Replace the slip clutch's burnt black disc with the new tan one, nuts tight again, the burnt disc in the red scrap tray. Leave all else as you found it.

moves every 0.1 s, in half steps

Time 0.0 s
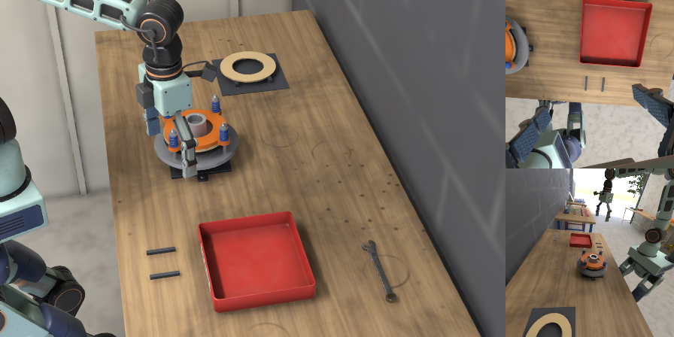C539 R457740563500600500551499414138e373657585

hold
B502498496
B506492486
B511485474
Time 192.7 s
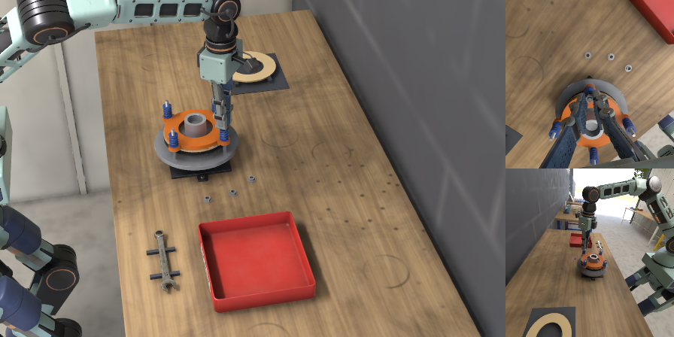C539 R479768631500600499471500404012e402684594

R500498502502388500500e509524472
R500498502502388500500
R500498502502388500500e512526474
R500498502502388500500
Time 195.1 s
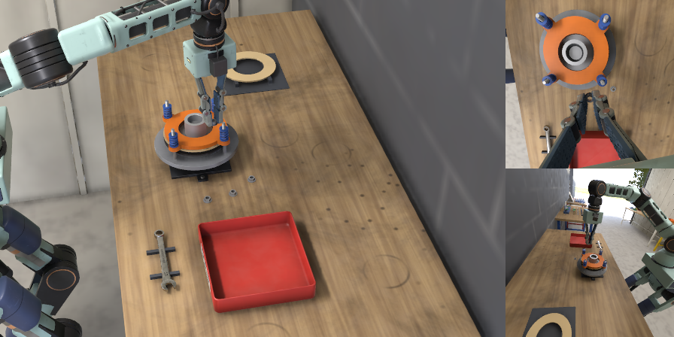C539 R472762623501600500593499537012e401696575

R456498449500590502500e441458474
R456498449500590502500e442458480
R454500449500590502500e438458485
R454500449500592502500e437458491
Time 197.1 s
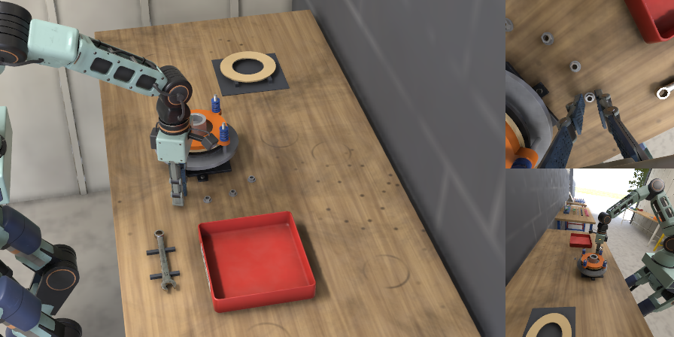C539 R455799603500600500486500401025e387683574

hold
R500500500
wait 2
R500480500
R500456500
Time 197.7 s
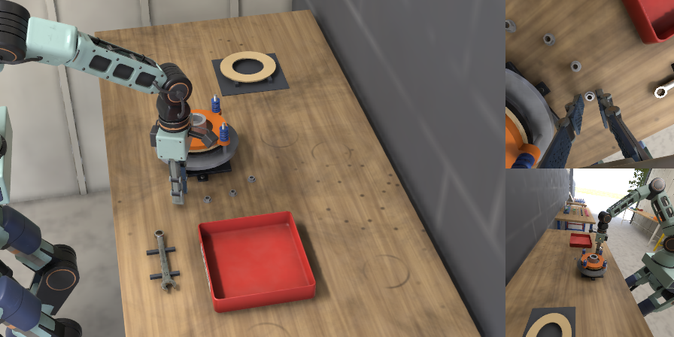C539 R455796603500600500486500401025e386682574

R500426500e467472510
R502404498e460466513
R502390498e456464518
R500390502500500500503e463468519
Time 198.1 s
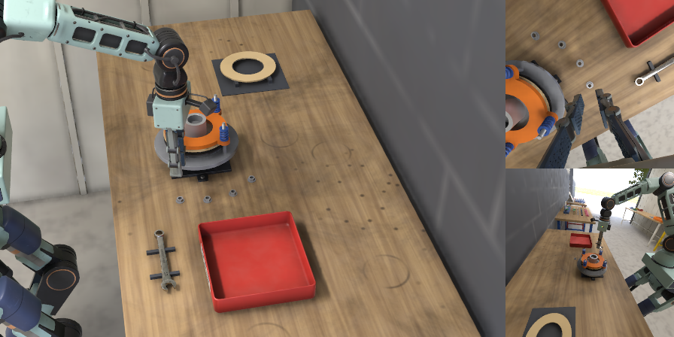C539 R455774603500600500486500401025e378675578

R502402514500498500500e473474521
R505418530500494500513e490482524
R513450563498486502500e516496524
R518478590498478502515
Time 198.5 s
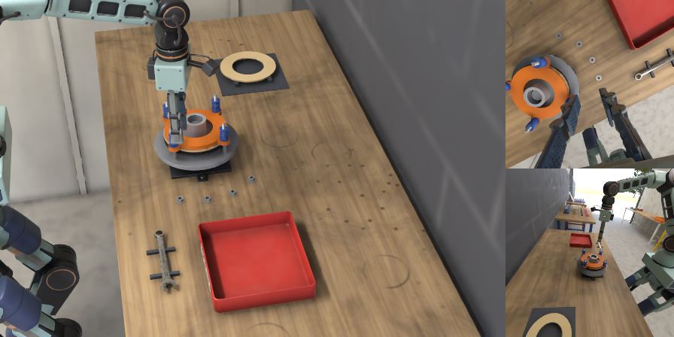C539 R457759613500600500494500400040e376670583

R521496606500474500500
R521500608500472500515
R519506606500472500500e558524528
R519512598502476500500
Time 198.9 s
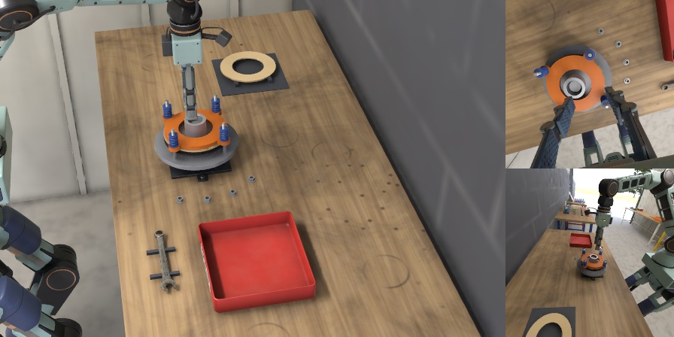C539 R461760637500600499514499401059e388674590

R511518563502486500500
R505524530
R501516508
R500506500
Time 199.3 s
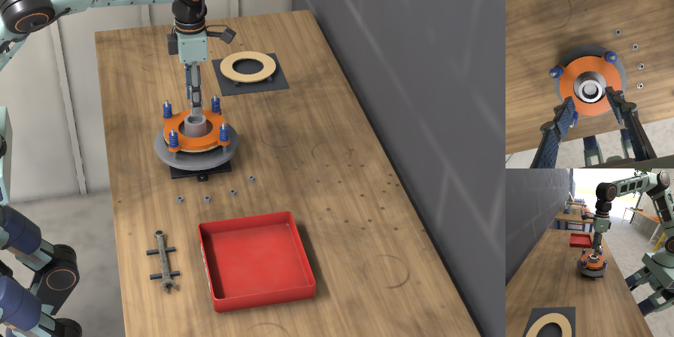C539 R463764643500600500518500402059e393677593

hold
hold
R500508500500498500500
R500518498
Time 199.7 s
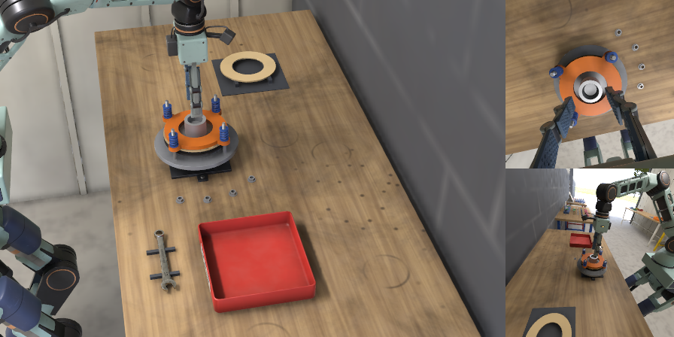C539 R463765643500600500519500402059e393677593

R500530498
R500538498500500500492
R500538500
R500532500e511512492
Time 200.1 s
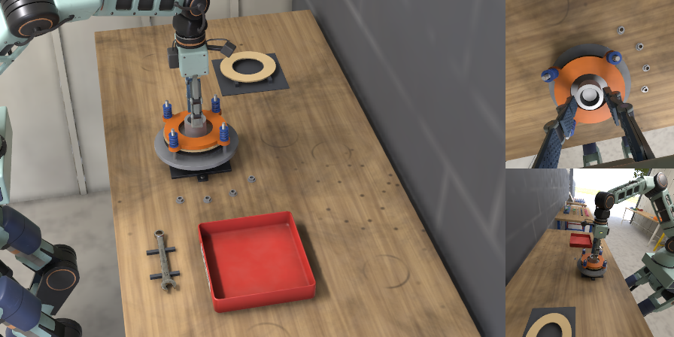C539 R463773643500600500519500402051e395679592

R500526500
R500520500
R500514502
R500508500
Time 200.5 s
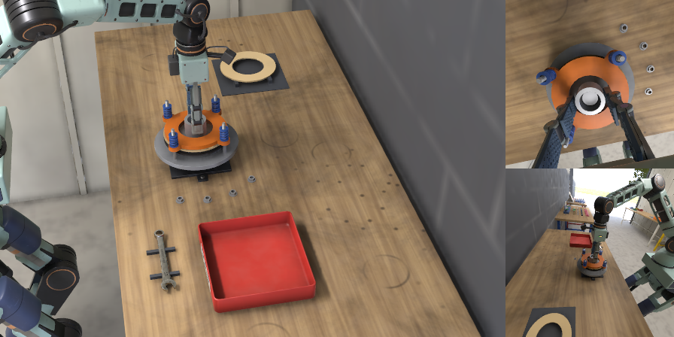C539 R463777643500600500519500402051e397681591

R500504498
hold
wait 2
R500502500
R500508500
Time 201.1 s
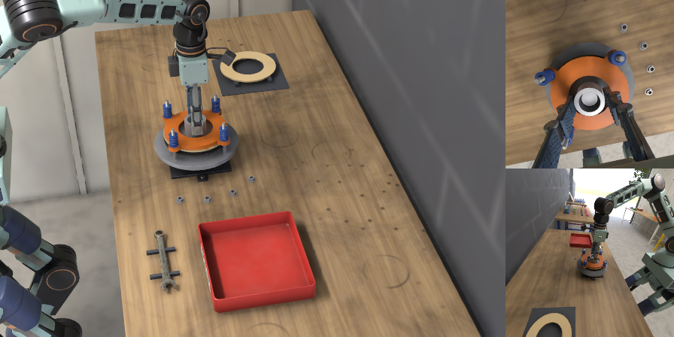C539 R463777642500600500519500402051e397681591

R500512500
R500512500
R500510502
R500510500
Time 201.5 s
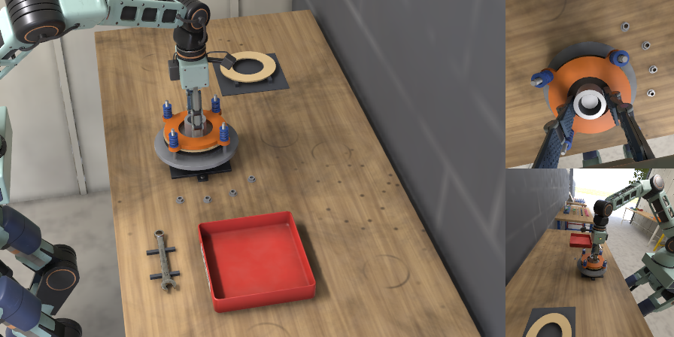C539 R463780643500600500519500402051e398681591

R500512500
R500512500
R500510500
R500500500
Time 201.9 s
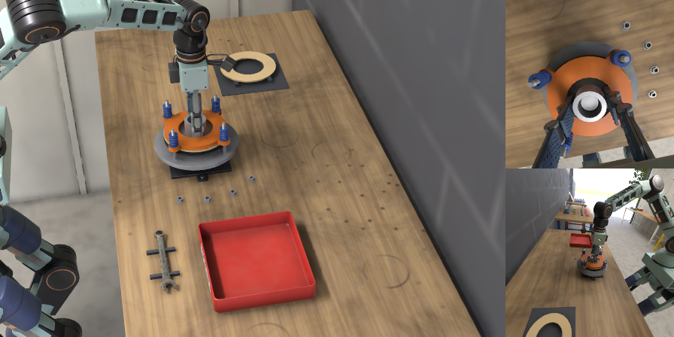C539 R463781642500600500519500402051e399682591

hold
hold
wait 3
R500504500500500500540
R500506500500500500540
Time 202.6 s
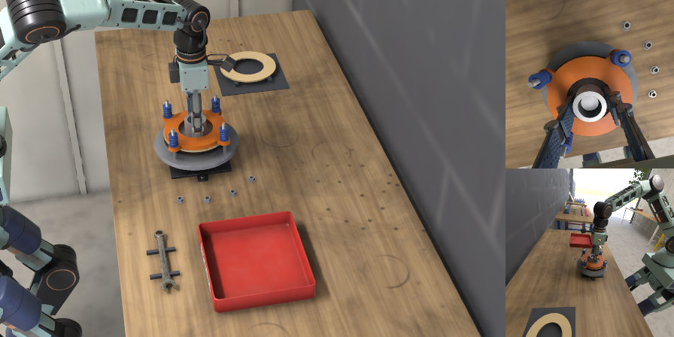C539 R463781643500600500519500402053e398682591

R500510500500500500539
R500510500
R500510500
hold
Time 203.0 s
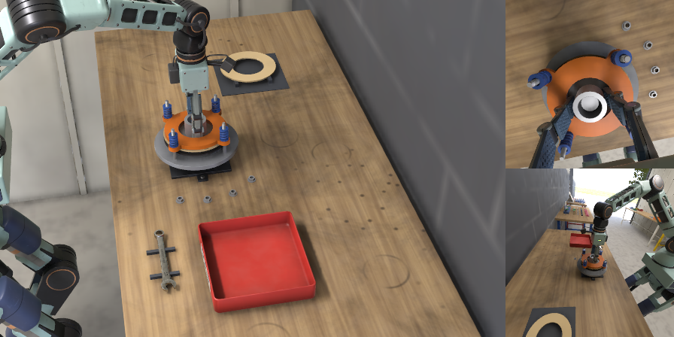C539 R463782643500600500519500402064e399682592

hold
hold
hold
hold
R500502500
